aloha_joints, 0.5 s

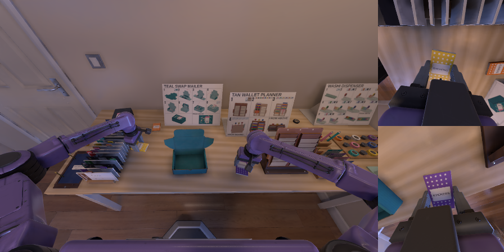R joints 69 70 92 118 -77 -93 92, 424 -281 87, 0 0 -100, -26 -97 0, 57. L joints 82 53 81 89 -68 -90 142, 541 294 87, 0 0 -100, 98 -19 0, 51. Torso joints 799. Base. Head 0 48. Camera 129 0 714, 67 0 -74, 0 -100 0
[1.438, 0.933, 1.418, 1.550, -1.186, -1.563, 2.478, 0.54, 1.212, 1.223, 1.607, 2.058, -1.336, -1.632, 1.606, 0.61, 0.799, 0.000, 0.000, 0.000, 0.000, 0.836]

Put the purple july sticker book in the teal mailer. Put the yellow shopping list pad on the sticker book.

[1.443, 0.935, 1.417, 1.553, -1.180, -1.568, 2.480, 0.49, 1.227, 1.187, 1.606, 2.066, -1.322, -1.660, 1.549, 0.54, 0.799, 0.000, 0.000, 0.000, -0.001, 0.835]
